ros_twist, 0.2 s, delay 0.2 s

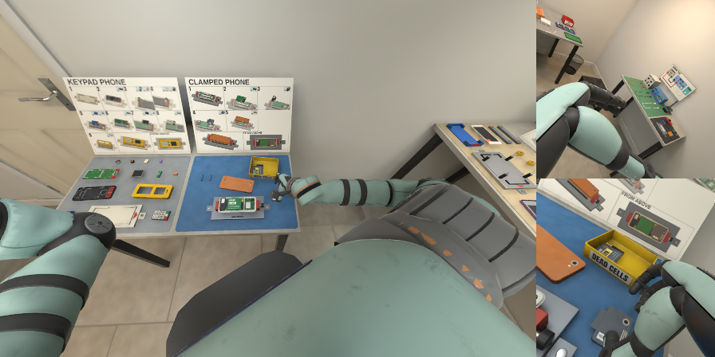R 353 -249 889, 19 33 -93, 87 -49 1, 34, tips 13 8 92, 13 71 93, 5 37 62. L 353 490 1367, 74 66 -17, 68 -70 21, 81, tips 13 10 103, 18 -89 104, 3 -89 105. Base. Head -31 53. Camera 76 -40 1460, 48 -31 -82, -51 -86 2

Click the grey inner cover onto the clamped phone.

right_twist: {linear: {x: 0.001, y: 0.003, z: -0.006}, angular: {x: 0.00, y: 0.00, z: 0.00}}
right_gripper: {position: 0.034}
right_thumb: {thumb_x: 0.000, thumb_y: 0.000, thumb_z: 0.000}
right_index: {index_x: 0.000, index_y: 0.000, index_z: 0.000}
right_middle: {middle_x: 0.000, middle_y: 0.000, middle_z: 0.000}
left_twist: {linear: {x: 0.002, y: 0.001, z: -0.001}, angular: {x: 0.00, y: 0.00, z: 0.00}}
left_gripper: {position: 0.081}
left_thumb: {thumb_x: 0.000, thumb_y: 0.000, thumb_z: 0.000}
left_index: {index_x: 0.000, index_y: 0.000, index_z: 0.000}
left_middle: {middle_x: 0.000, middle_y: 0.000, middle_z: 0.000}
cmd_vel: {linear: {x: 0.000, y: 0.000}, angular: {z: 0.00}}
head: {pan: 0.00, tilt: 0.00}
